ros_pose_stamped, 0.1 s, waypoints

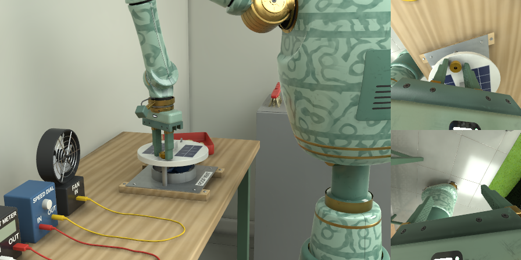R 373 -294 -9, 0 0 -100, 0 -100 0, 110. L 129 485 116, 0 -1 -100, 87 49 0, 34. Base. Camera -1179 735 545, 93 -24 -27, -25 -97 -1
right_pose: {position: {x: 0.3725, y: -0.2936, z: -0.0087}, orientation: {x: -1.000, y: 0.000, z: 0.000, w: 0.001}}
right_gripper: {position: 0.1100}
left_pose: {position: {x: 0.1290, y: 0.4855, z: 0.1156}, orientation: {x: 0.504, y: 0.863, z: -0.003, w: 0.002}}
left_gripper: {position: 0.0341}
base: {forward: 0.0000, left: 0.0000, turn_left: 0.000}

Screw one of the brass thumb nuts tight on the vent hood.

right_pose: {position: {x: 0.3724, y: -0.2935, z: -0.0086}, orientation: {x: -1.000, y: 0.000, z: 0.000, w: 0.000}}
left_pose: {position: {x: 0.1282, y: 0.4854, z: 0.1156}, orientation: {x: 0.176, y: 0.984, z: -0.003, w: -0.001}}
base: {forward: -0.0001, left: -0.0004, turn_left: 0.000}
